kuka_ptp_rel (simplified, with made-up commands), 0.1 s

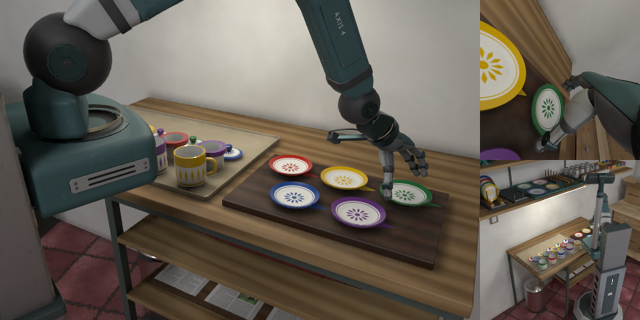R joints 20 52 101 -18 -32, 643 -217 52, 7 -37 -93, 99 9 4, 96, tips 15 -20 119, 21 113 120, 4 114 122. Torso joints 734. Base. Camera -105 -607 484, 55 71 -44, 79 -61 0

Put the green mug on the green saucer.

PTP_REL {A1 -0.22, A2 -0.48, A3 0.61, A4 -0.14, A5 0.15}
SET_thumb({thumb_x -0.6, thumb_y 3.7, thumb_z 2.5})
SET_index({index_x 0.0, index_y -5.0, index_z 2.5})
SET_middle({middle_x 0.0, middle_y -6.5, middle_z 1.5})
